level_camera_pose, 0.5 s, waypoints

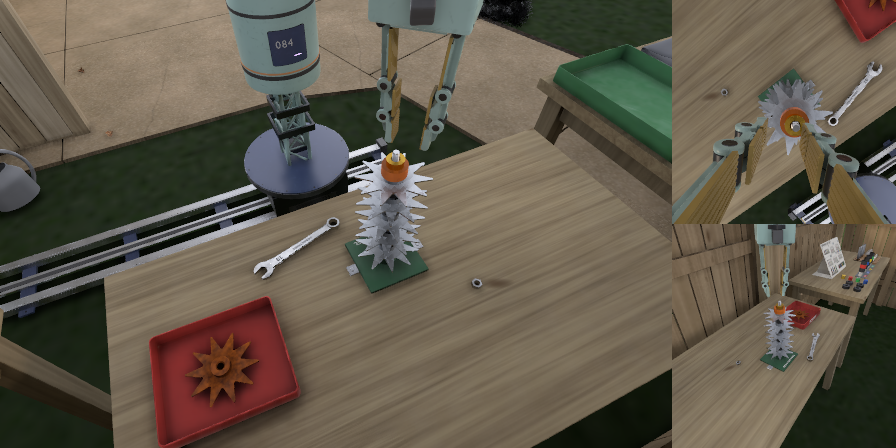R 96 374 476, 0 100 0, -93 0 38, 42. Camera 741, -3 79 62, 100 4 0
R524593369500600500407500538042

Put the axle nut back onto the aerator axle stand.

R555623357500600500401500511042
